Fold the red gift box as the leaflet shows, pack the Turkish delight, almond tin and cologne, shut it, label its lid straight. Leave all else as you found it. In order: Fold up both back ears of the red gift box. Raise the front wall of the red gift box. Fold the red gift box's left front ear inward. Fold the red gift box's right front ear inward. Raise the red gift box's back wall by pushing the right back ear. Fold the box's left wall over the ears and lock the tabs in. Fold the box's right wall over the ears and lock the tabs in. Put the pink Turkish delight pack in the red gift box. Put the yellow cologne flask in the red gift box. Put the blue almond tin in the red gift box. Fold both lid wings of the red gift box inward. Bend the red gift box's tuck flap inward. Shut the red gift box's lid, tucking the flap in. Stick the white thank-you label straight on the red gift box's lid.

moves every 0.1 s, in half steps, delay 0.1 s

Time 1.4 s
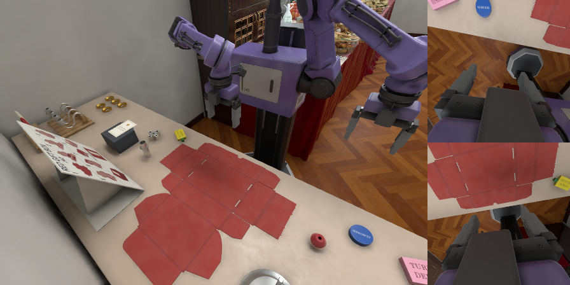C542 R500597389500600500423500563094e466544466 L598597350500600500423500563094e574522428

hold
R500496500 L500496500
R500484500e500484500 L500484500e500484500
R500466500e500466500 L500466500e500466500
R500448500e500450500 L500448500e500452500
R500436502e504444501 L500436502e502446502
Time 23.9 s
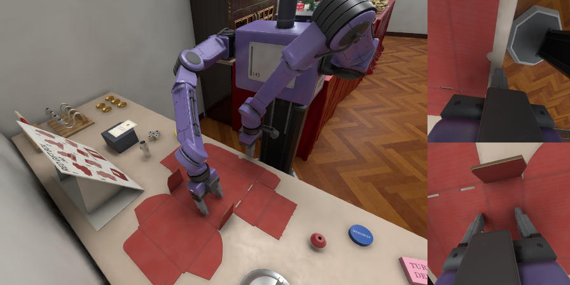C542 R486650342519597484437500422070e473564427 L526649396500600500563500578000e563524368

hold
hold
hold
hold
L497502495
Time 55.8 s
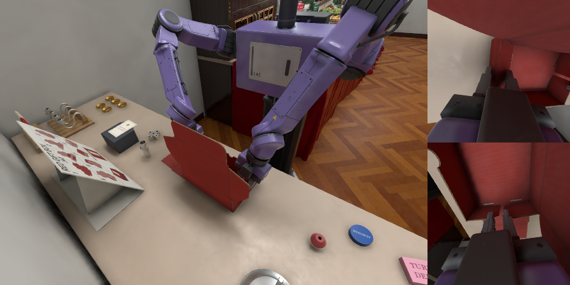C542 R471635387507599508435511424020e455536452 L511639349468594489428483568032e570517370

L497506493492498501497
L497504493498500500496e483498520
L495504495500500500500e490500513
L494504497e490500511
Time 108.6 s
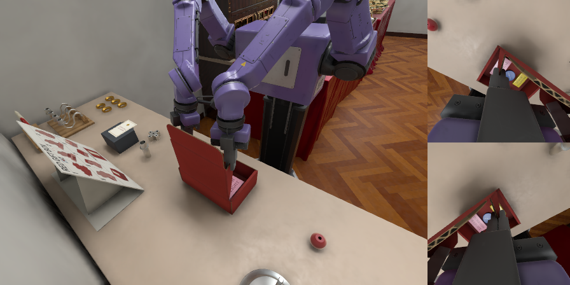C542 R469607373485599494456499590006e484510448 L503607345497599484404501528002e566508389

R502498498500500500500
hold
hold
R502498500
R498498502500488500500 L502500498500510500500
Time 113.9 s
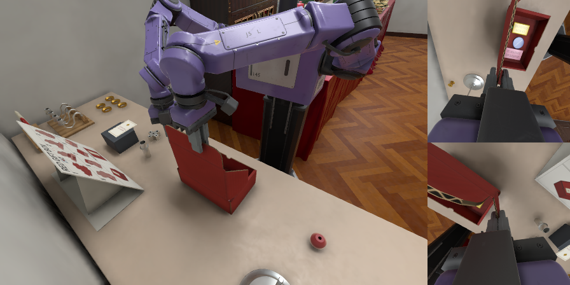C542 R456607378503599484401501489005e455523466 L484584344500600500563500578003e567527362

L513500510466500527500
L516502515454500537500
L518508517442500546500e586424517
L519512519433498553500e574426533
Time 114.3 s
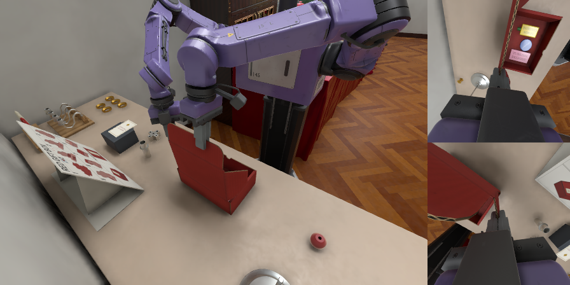C542 R456607378503599484401502489005e455523466 L486584346483596479560527575002e580518362

L519520521426498558500e546426558
L519524519422498559500e508432580
L518530517422498559500e463452585
L516534513426498558500e422486575
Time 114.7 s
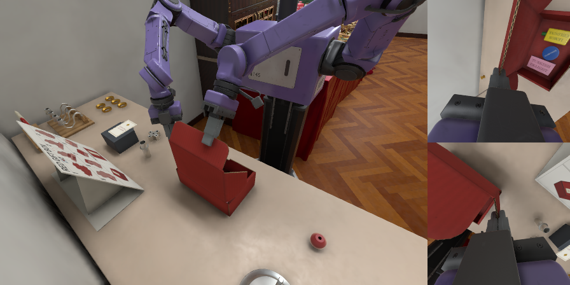C542 R456607378503599484401501489005e455523465 L489587349454567443542574553003e585506372

L511536508429498556500e387520562
L506534503433500555500e365554552
L500532500438500549500e369584523
R500500500500498500500 L498528500445500544500e391606487
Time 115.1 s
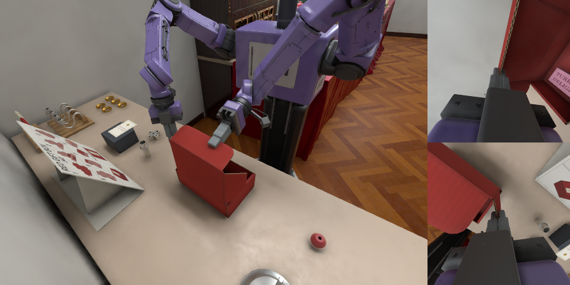C542 R456607378503599484401501489005e455523465 L491593351438519424511598515002e564513381

R500498500 L498522500454498534500e427606461
L500516500466498525500e455594453
R502496500 L500510500478498515500e477564462
hold
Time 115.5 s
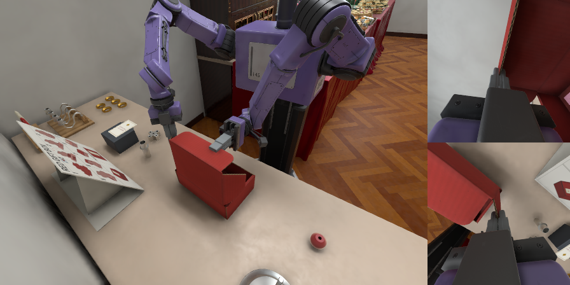C542 R456607378503599485401501489005e455523465 L491596351438487423491599490002e555529374

hold
hold
hold
L500492498512498488500
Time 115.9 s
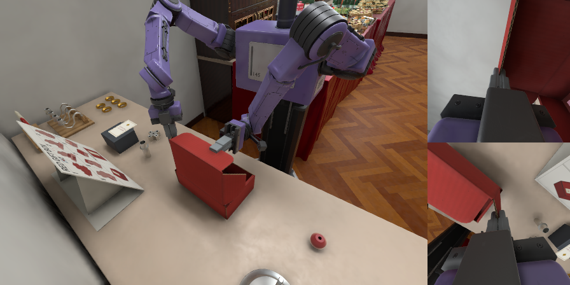C542 R456607379503599485401501489005e455523465 L491597351438483423489599488002e555530373

L502486498530498474512
L504476499547498459500
L506470503558498450507e620402484
L507462509565500447500e639414479
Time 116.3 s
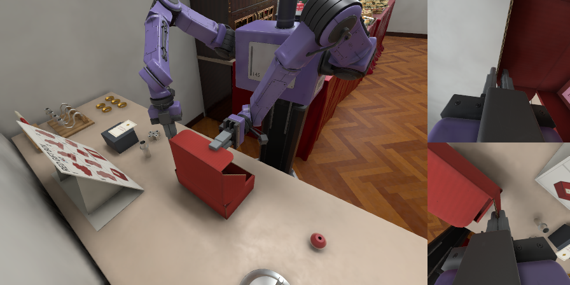C542 R456607378503599485401501488005e455523465 L491594351438508422505600506022e567516373

L508456515567502445506e639436479
L509448520564504449500e622456484
L505442519562504453512e594478480
L489444504572506450500e557514456
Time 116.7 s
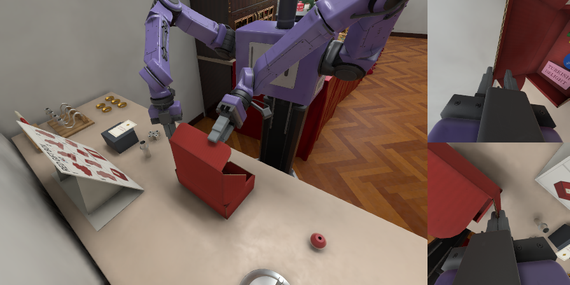C542 R456607378503599485401501489005e455523466 L493586353449554433534584542039e588507369

L470456485583508446505e508550436
L450478468585510448500e457576435
L439498460578510455500e414586453
L437510462571508460500e388590477
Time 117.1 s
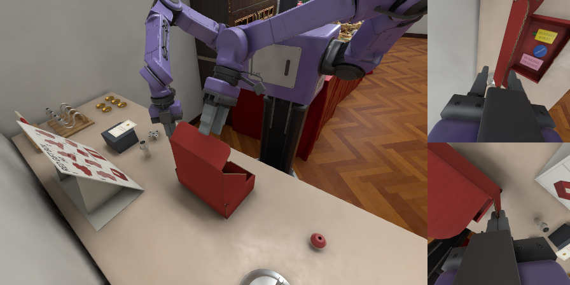C542 R456607378503599484401501489005e455523466 L487579350469590469555544571045e585518360

L458522482564506465500e394584490
L484528502559504471500e415576497
L500524510541502480500
hold
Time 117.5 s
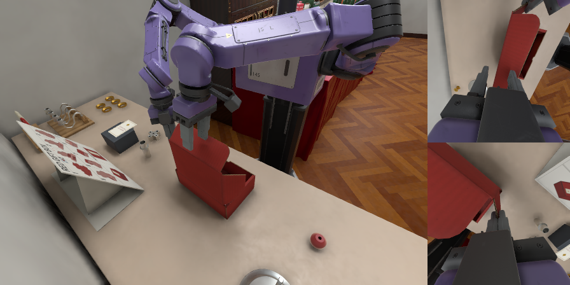C542 R456607378503599485401501489005e455523466 L481583347489599506563502578045e569531359

hold
hold
hold
hold
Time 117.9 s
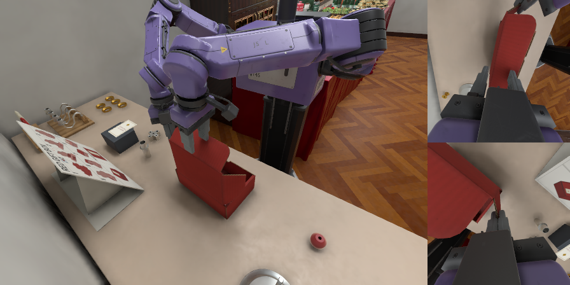C542 R456607378503599484401501489005e455523466 L481584347491599512563496577045e568532359

L500518500493504505500
L500536500489510508500
L502546502
L503548505493506505506
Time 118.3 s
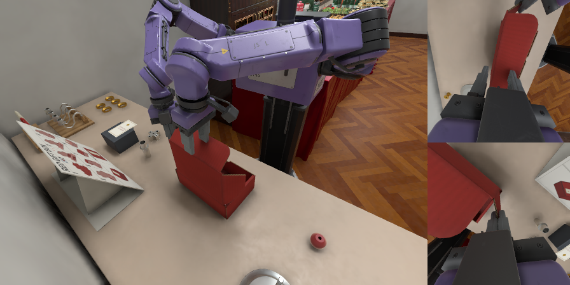C542 R456607378503599484401501489005e455523466 L481587348489599508566501575045e570532357

L503548505
L504548503500500502506
L502544500
L500542498500500500497
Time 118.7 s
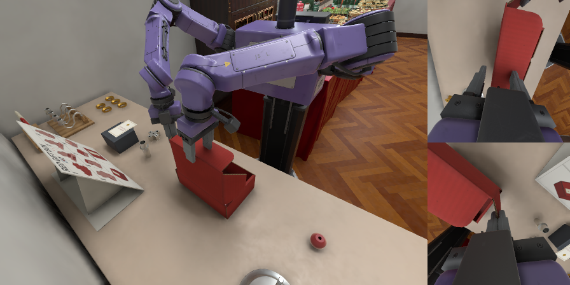C542 R456607379503599484401501488005e455523466 L482595348488599507567503574054e571533355

L499542496
L495542495500500500491
L493538493e491524493
L491532491500500500490
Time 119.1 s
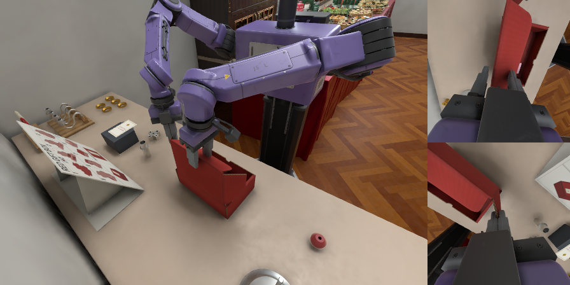C542 R456607379503599484401501489005e455523466 L481601348488599507567503574044e570536355

L490524488
L489518490
L493512493
hold
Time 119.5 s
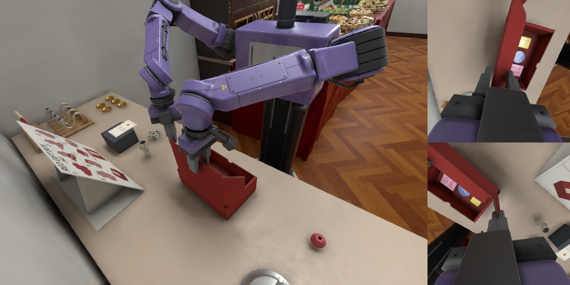C542 R456607379503599484401501489002e455523466 L480605346488599507567502574035e568539355

hold
L500502498500500502488
hold
hold
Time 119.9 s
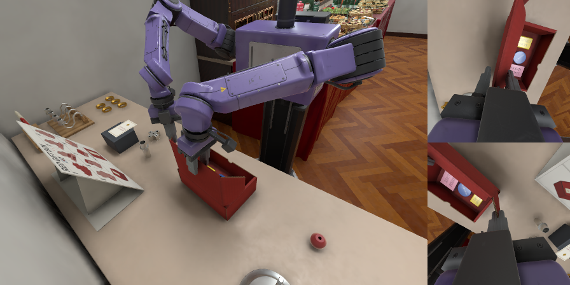C542 R456607379503599484401501489002e455523466 L480606346488599507567503574024e568539354

hold
L498500500498498500490
hold
L500500500500500500497
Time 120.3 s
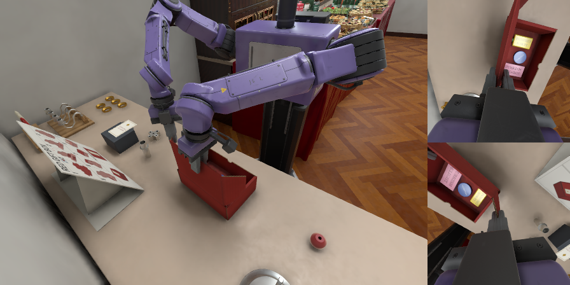C542 R456607378503599484401501489002e455523466 L480606346488599507567503575015e568539355

L500500500500500502500
hold
hold
R502500500502500498500
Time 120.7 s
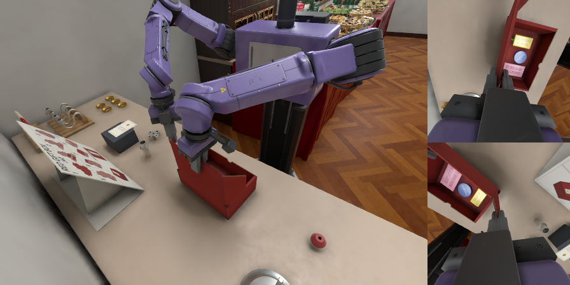C542 R456607378503599484401501489002e455523466 L480606346488599507567503574014e568539354

hold
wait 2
L503492505500500500517
L507482509500500500534
L510468512
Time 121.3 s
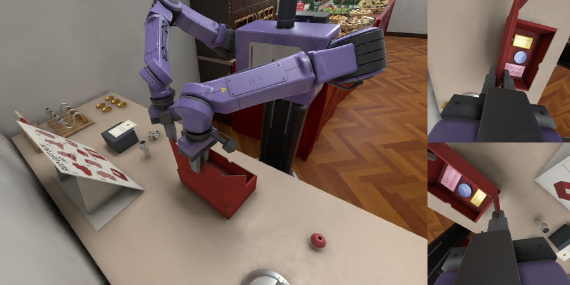C542 R456607378503599484401501489002e455523465 L480605346488599507567503574048e569538355

R500500500500502502524 L510460512500500500508
R498500498495510505500 L507444509
R497498495491520507500 L506432503
R500478500493522505500 L511430496
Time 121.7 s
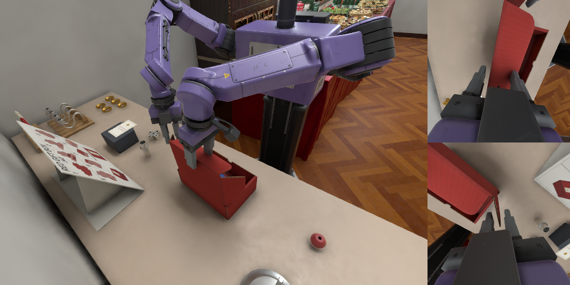C542 R456607378500598482400499494026e456521466 L482596348488599507567503574056e571533356

R503456507495518503500 L521440483500504502513e523484495
R504438511 L541466456497526506500e544502474
R502434510500498502540 L564490427497554508500e563524455
R496450499499462504540 L584508398496582512500
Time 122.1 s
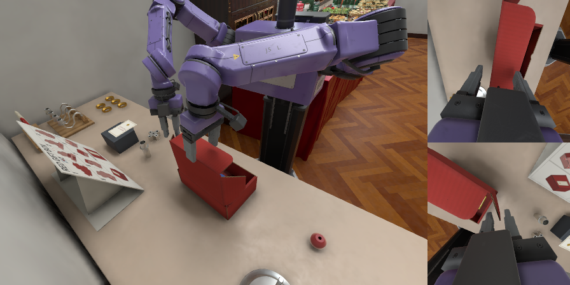C542 R456598380497598480400497501046e459517469 L487588342486599507576506565069e578533352

R490470486497424506523e466534513 L594520385496596514500
R483486481497396508500e453556505 L585550396496586514500
R479492479497386508500e456560497 L565580421497568510500
R478494483497384510500e465558489 L537596457497540504500
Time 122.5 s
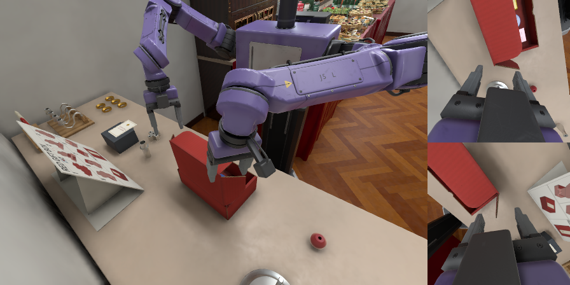C542 R454594377504598479413493451069e453524471 L502596324484598513597513520069e590542344

R482496483495384509500e472554484 L517590482498520502500
R486498486495384509500e479550481 L505560497
R486504488495388509500e484548475 L502530500
R486528486495404507500
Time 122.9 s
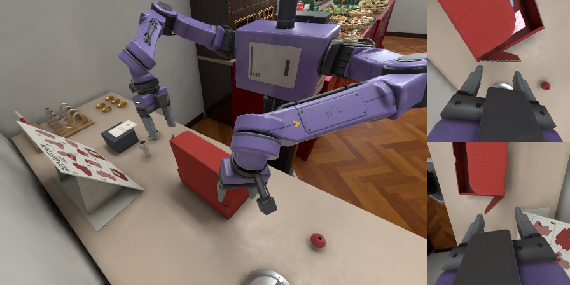C542 R451593374512598482464488407069e449533467 L504608322484598514598514511069e592548342

R484554485497426506500
R488576488497456504500
R493580495
R498560500
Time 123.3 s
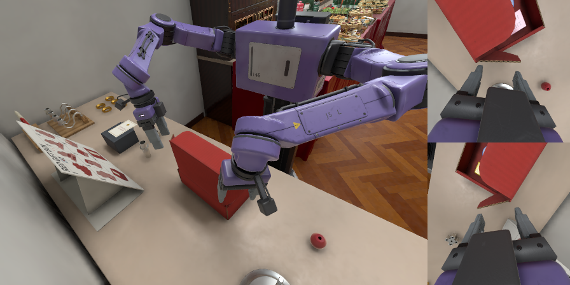C542 R449604372516598486497486401069e447541463 L504608322484598513598514511069e592548342

hold
hold
R502500500500500500500
hold
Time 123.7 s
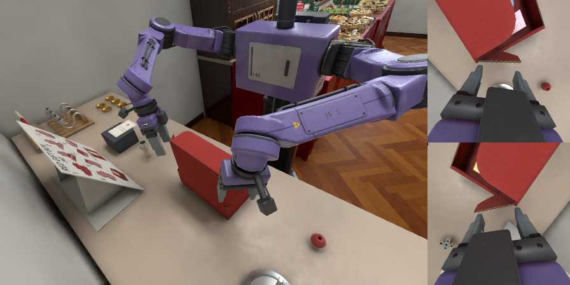C542 R449608372515598485498486401069e446542463 L504608322484598513598514511069e592548342

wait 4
R500498500
hold
hold
R514506502500502500487 L492506511502504500487
R528510502502504500500 L484510524502506500500
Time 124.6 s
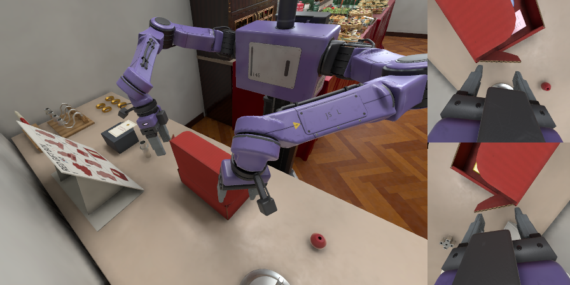C542 R450608372515598485497486401062e447542463 L504608322484598514598514511055e592548342

R537510496 L476510535
R539504484500502500506 L474504539500504500506
R542502478e507502479 L474500540
R544500476500500500507 L475500543500500500507
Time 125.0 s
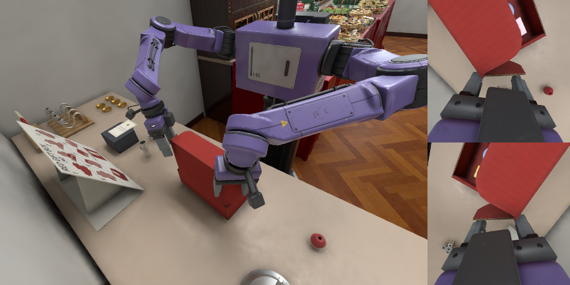C542 R456609370515598486496486401062e448541461 L500609328485598515599514508062e589548343

R545502483 L479500543
R544500489 L487502543
R538502500 L500504538
R533504511 L513506532e517502495
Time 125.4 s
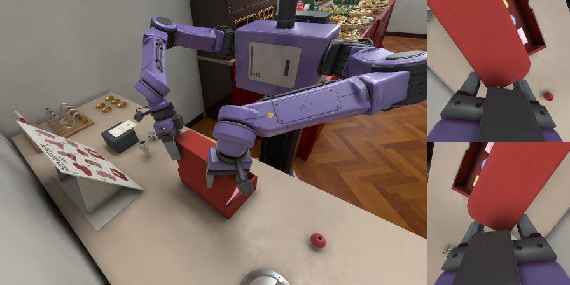C542 R464610368515598486496486401069e449540458 L497610335485598515599514508069e588547343

R529508521 L522508530
R528512527 L526512530
R528518529 L528518529
R528524531 L528524527
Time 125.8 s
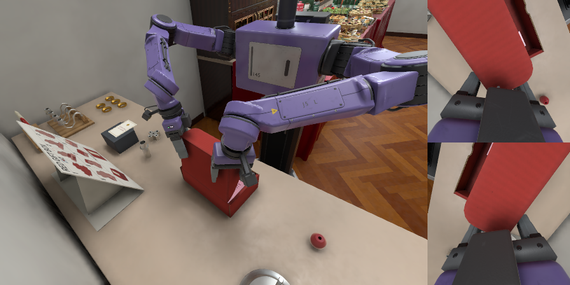C542 R468611372515598486496486401069e448539461 L501612340485598514599514508070e592547342

R524530530 L527530524500500500497
R522534528500500500497 L525534522500500498509
R519536523 L523534520
R515536521 L520534517
